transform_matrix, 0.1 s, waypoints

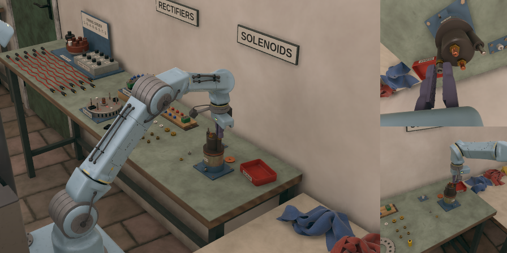R 658 62 167, 0 0 -100, 27 96 0, 11. Camera -399 -1164 1080, 53 70 -48, 79 -61 -1
matrix: -0.962 0.274 -0.002 0.658 0.274 0.962 -0.003 0.062 0.001 -0.003 -1.000 0.167; gripper: 0.011

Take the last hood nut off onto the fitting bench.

matrix: -0.924 -0.383 -0.001 0.655 -0.383 0.924 -0.004 0.061 0.002 -0.003 -1.000 0.167; gripper: 0.007
